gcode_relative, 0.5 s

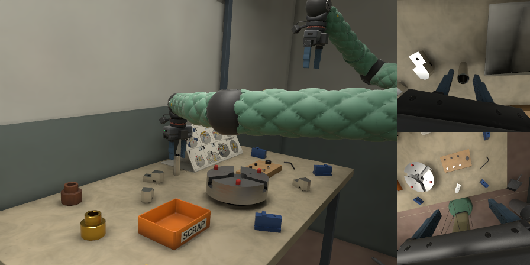R 606 -213 460, 0 0 -100, 0 -100 0, 110. L 1014 58 81, 0 0 -100, -27 -96 0, 45. Base. Camera 208 1048 451, 57 -80 -21, -81 -59 5

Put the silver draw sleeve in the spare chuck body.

T1 G91 G1 X-0.4 Y-0.1 Z0.2
T2 G91 G1 X-0.2 Y0.3 Z-6.3 A0.6 B0.1 C0.5 S4.9
